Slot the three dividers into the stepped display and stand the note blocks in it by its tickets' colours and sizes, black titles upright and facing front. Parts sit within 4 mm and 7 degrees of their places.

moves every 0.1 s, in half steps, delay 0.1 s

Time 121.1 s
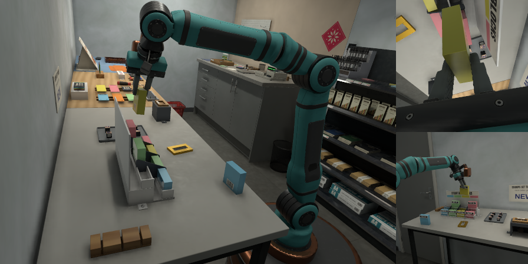C523 R458556444476592531408489462024

R491588479
R491566490
R493536495
hold
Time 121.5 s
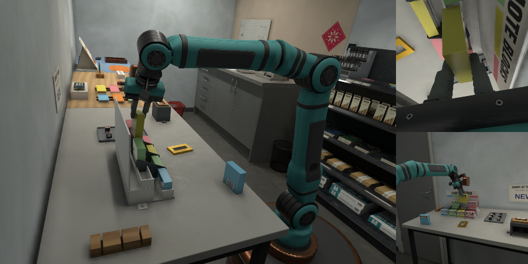C523 R457573439476592530409489461024

hold
hold
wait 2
R501496503
hold
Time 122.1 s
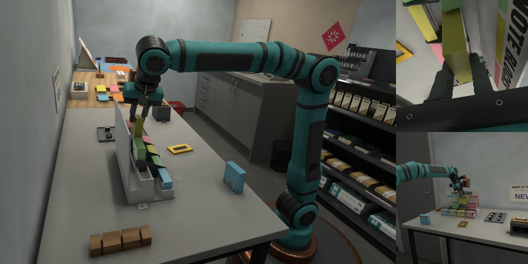C523 R457575439476592530409489461024

hold
hold
R502508501
R502516501
R499520502
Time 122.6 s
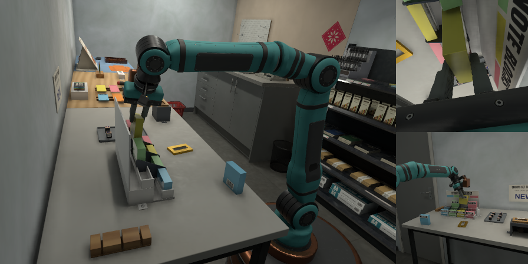C523 R457575439476592530409489461024

R499514502
R501512503
R502512501502500501500
R504522495511502505500
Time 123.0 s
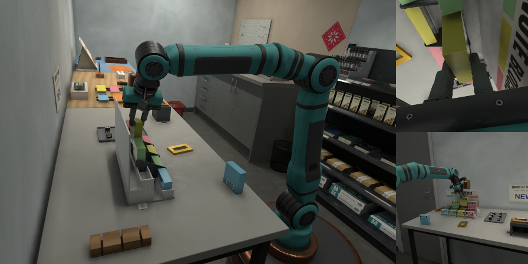C523 R456579440476592530409489461024

R507532488520502509500
R505536487518502508500
R503530493
R503522499
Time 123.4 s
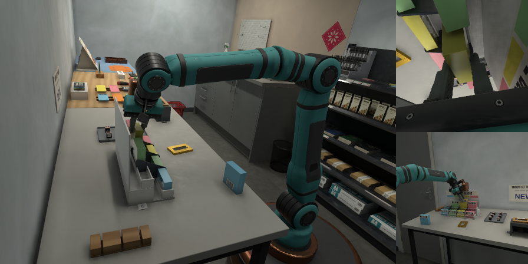C523 R457584438473588538409489461024

R502514501
R502506501
hold
hold
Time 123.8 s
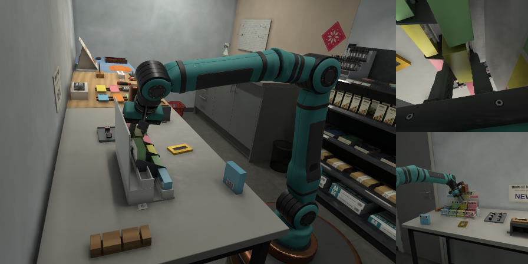C523 R457588438473588539409489461024

hold
R502498501500500500524
hold
hold
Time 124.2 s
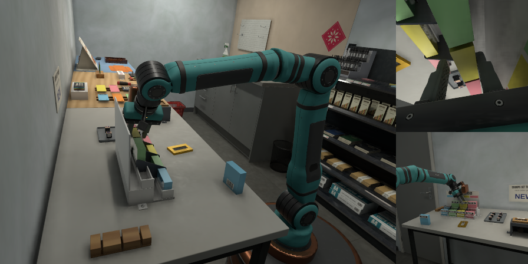C523 R457588438473588539409489461047

hold
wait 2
R503494499
R503478497
R509458493
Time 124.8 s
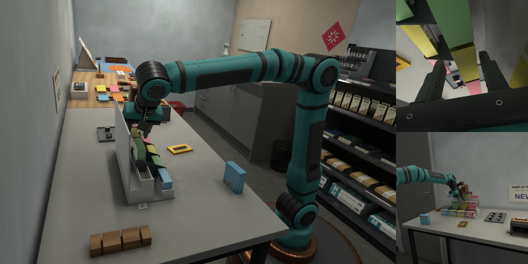C523 R457588438473588539409490461048

R524438484502500501500
R545430476504500502500
R574438464506500502500
R597452457508498501500
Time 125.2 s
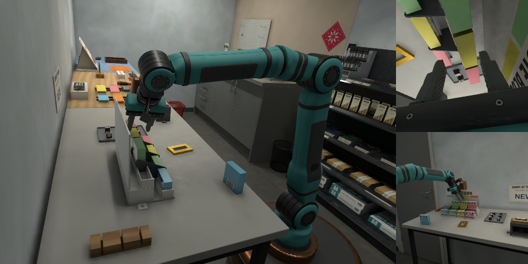C523 R460579435473588540409490461048

R612470452510498502500
R618484453513498501500
R620496457513498501500
R621506460514498502500
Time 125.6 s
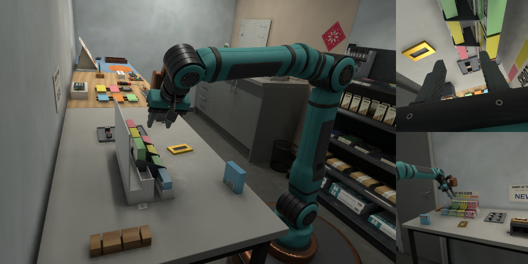C523 R478573427471584545409490459048

R622516463514496502500
R622522466517496501500
R620530471519498502500
R617536474521498503500
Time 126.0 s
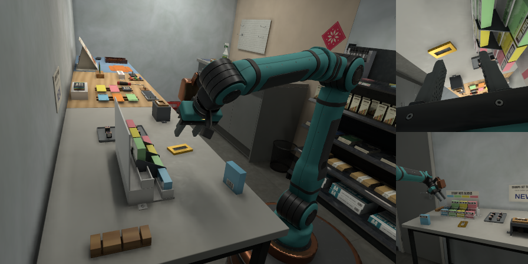C523 R500575420469579552410493456048

R618542478521498503500
R618546478521498504500
R618546479519498503500
R615546478519498503500
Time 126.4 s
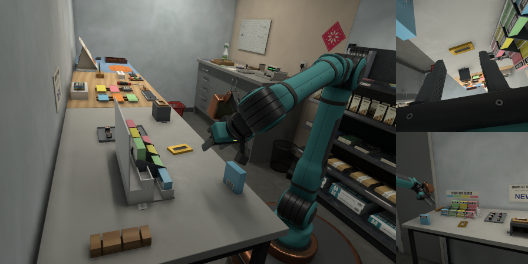C523 R521582416465571561411496454048

R606540478517498502500
R590534479515498501500
R557522487509500500500
R528510495
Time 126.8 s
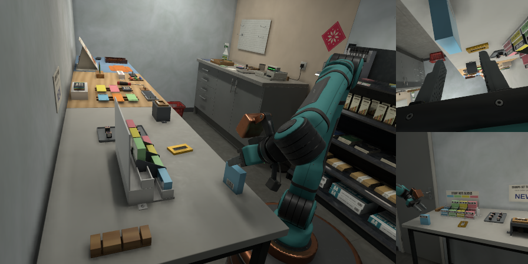C523 R539589412462563568412499452048

hold
hold
hold
R494518515500500500500
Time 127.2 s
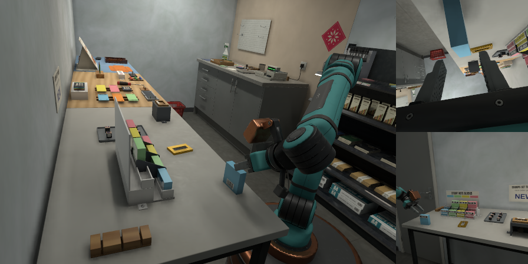C523 R543591411463562569412500453048

R485538528
R480548537
R482542534
R490526522
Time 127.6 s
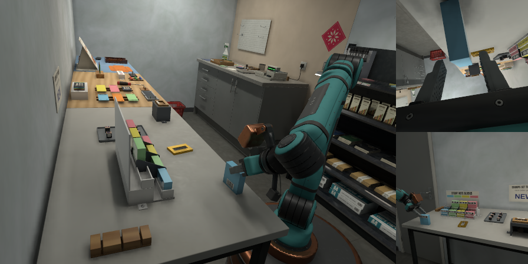C523 R540597415463562570412500453048

R496512512
hold
hold
hold
R502498501500500500472
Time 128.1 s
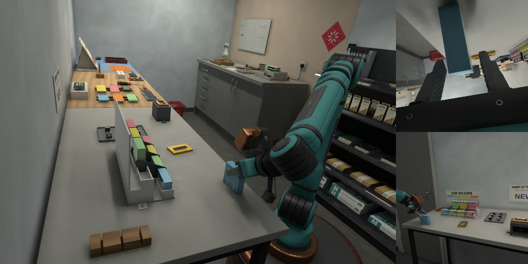C523 R539600417463562569412500453048

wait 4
R502498501500500500495
hold
hold
R499478502
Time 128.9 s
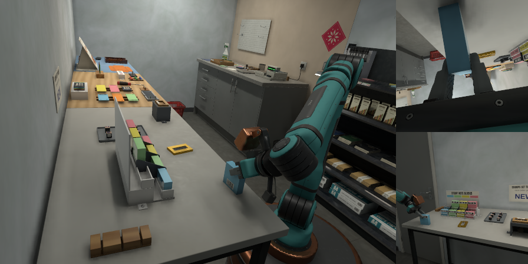C523 R539600417463562570412500453024

R493456501
R473432495499502502500
R448420486499504502500
R422424477500506500500
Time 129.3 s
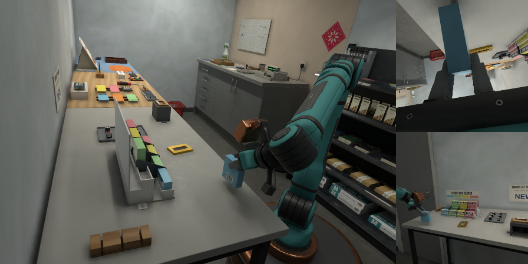C523 R536592416463562569412500453024

R402434472500506500500
R390448469502506501500
R385458470
R381466470502504501500
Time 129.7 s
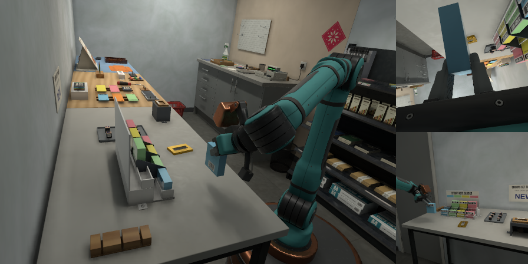C523 R519581411467562571410501457024

R380474468
R379480466499502502500
R379482467501502503500
R381484468501502503500
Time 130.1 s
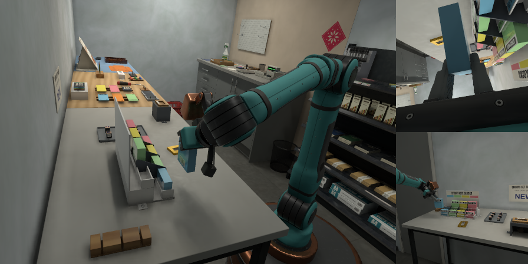C523 R497577405468562572409501459024

R383486467
R397488472499502502500
R418490477
R451492487499502502500
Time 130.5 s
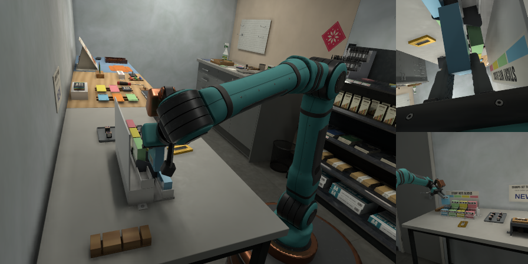C523 R477575399469562572408500460024

hold
hold
hold
hold
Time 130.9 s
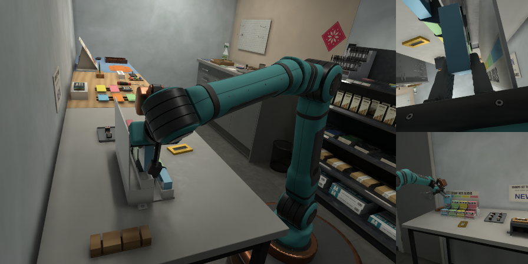C523 R473574398469562572408500461024

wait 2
R501506503
R501514503
R498522504
R499522506
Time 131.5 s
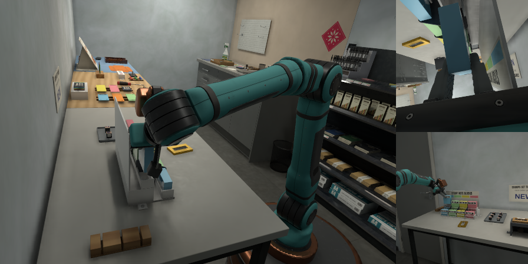C523 R472576398469562572408500461024

R499520506
R500520504
R501520503
R502522501
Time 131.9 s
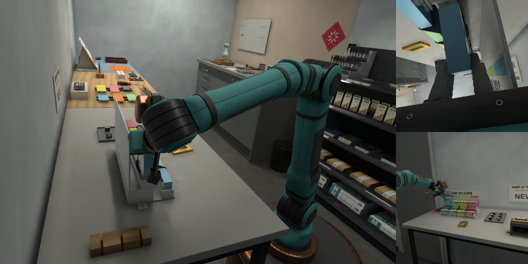C523 R472580398469562572408500461024

R502524501
R502526501
R502522501
R501514503
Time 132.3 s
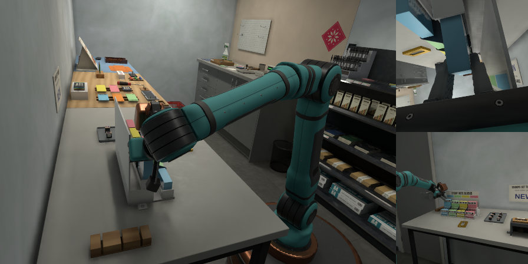C523 R472585398469562572408500461024

R503506503
hold
hold
hold
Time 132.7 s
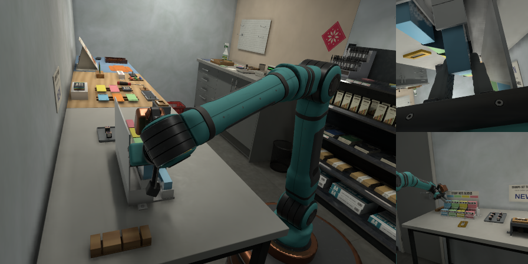C523 R472587398469562572408500461024

R501498503500500500512
hold
hold
hold
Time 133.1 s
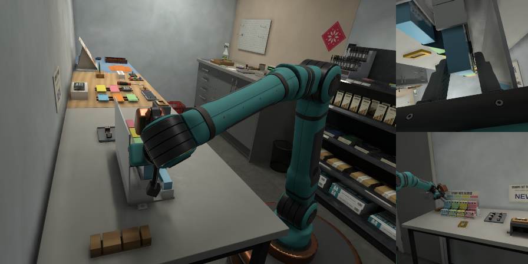C523 R472587398469562572408500461036

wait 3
R504480495
R506462492500498500500
R507456494500484500500
R508464506500470500500
R517470521498460499500
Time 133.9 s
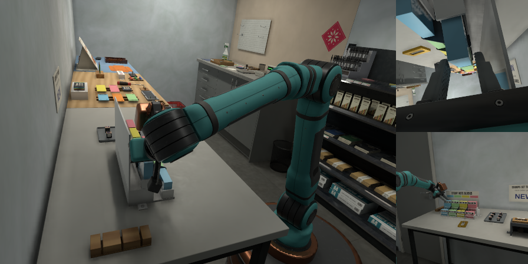C523 R473583397467562572409500459036

R525470534498456499500
R536470545498454499500
R542470554498452499500
R552468563498452499500
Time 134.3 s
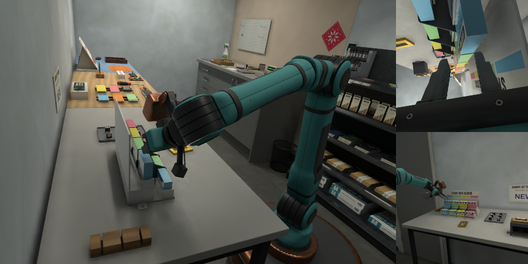C523 R477578401451562561423501437036

R558464566496452499500
R563460570496454498500
R563458568497456500540
R556462559499462498540
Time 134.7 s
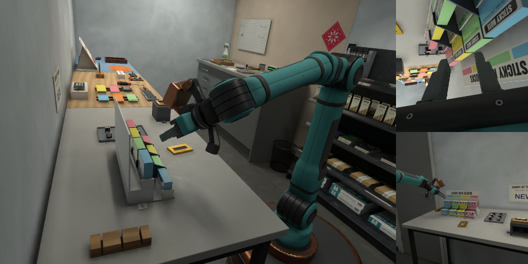C523 R486572412436564543444500417036

R544468544500470500532
R526480525
R512490512500492500500
hold
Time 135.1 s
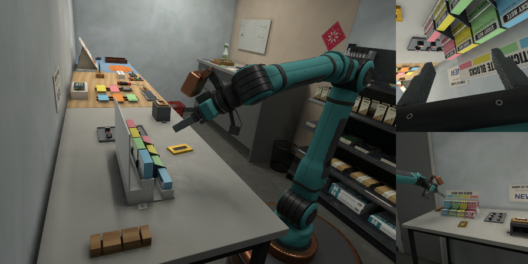C523 R494567421429564530462500408080

hold
hold
hold
hold
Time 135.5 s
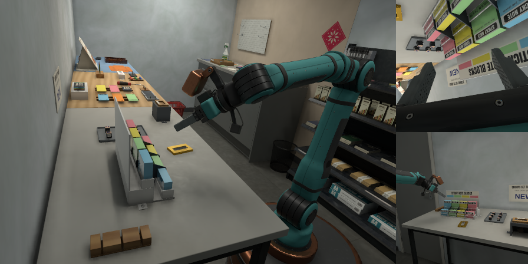C523 R494566421429564529463500407080

hold
hold
hold
hold
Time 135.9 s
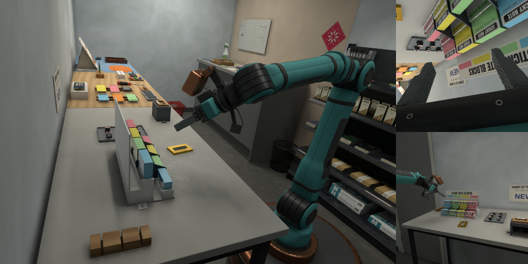C523 R495566421429564529463500407080

hold
hold
hold
hold
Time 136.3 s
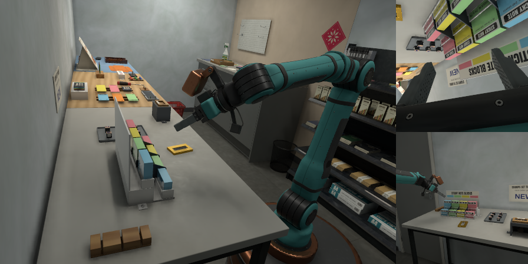C523 R495566421429564529463500407080

done
